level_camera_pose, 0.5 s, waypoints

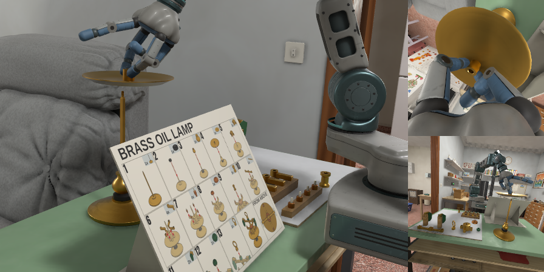R -152 168 1125, -47 87 -15, 43 7 -90, 19, tips 0 -32 158, -23 0 98, 0 6 152, -126 0 136. Base. Camera 498, 1 26 96, 100 -4 0
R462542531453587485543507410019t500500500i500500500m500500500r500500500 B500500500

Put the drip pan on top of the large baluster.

R460543528452587484543508410005t500510496i500500501m500488492
